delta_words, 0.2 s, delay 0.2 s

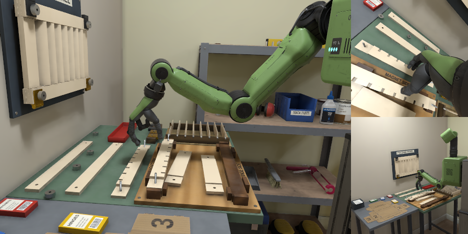R -78 272 831, 33 94 0, -93 32 16, 64, tips 15 8 125, 24 85 126, 6 88 126, -10 40 66. Base. Camera 364, 1 23 97, 100 -4 0

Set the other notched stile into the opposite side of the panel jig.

R left 34 down 28 ccw 4 tipleft 13 close 16t500509499i500492500m500490500r500499499 B500500500
